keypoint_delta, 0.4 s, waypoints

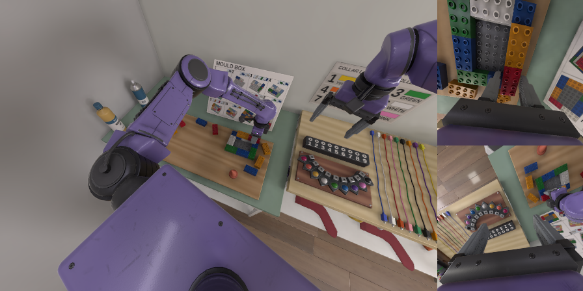R 344 349 283, 0 100 0, -79 0 62, 94. L 192 650 433, 0 100 0, 38 0 92, 41. Base. Head 38 59. Camera 704, 0 86 51, 100 0 0

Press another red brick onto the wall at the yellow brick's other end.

R500500500 L476472499503501503497501496 B500500500
